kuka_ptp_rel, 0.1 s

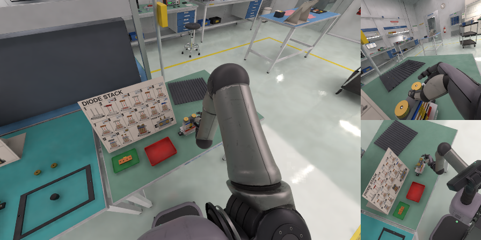R joints 119 9 -3 121 12 74 72, 529 -240 133, 86 28 -42, 32 -95 2, 21, tips 13 16 105, 13 62 106, 6 37 63, -9 33 56. Torso joints 806. Base. Head -18 52. Camera 123 -25 672, 58 -19 -79, -31 -95 0

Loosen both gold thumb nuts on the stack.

PTP_REL {A1 -0.19, A2 0.05, A3 0.00, A4 -0.13, A5 -0.05, A6 0.06, A7 0.02}
